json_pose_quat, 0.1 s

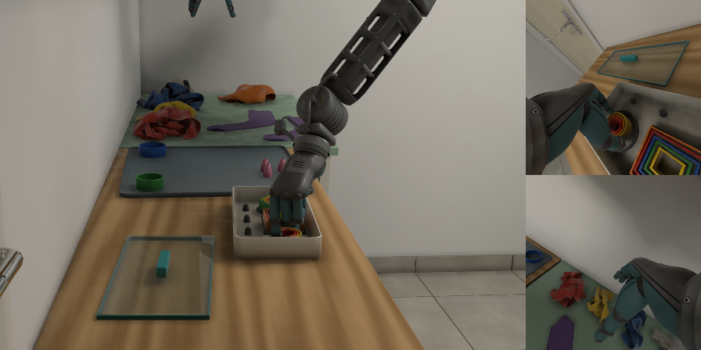R 432 -299 349, 1 1 -100, 100 0 1, 96, tips 15 -12 123, 21 106 124, 4 106 125, -13 107 122. L 341 713 32, -1 0 -100, -54 -84 0, 31, tips 15 -14 124, 15 -74 126, 7 -45 63, -10 -43 56. Base. Camera 508 1805 447, -11 -96 -27, -99 11 2
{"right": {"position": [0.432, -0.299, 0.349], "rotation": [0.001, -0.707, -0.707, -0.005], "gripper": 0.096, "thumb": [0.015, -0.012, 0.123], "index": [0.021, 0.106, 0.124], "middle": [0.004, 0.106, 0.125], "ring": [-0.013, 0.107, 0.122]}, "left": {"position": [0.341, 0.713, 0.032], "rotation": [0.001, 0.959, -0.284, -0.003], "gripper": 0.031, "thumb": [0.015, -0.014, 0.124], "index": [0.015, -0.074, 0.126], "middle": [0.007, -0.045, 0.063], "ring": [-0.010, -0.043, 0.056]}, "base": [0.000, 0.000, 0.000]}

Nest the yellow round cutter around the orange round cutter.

{"left": {"position": [0.340, 0.712, 0.032], "rotation": [0.002, 0.959, -0.284, -0.003], "gripper": 0.035, "thumb": [0.015, -0.010, 0.124], "index": [0.016, -0.077, 0.126], "middle": [0.007, -0.044, 0.064]}}
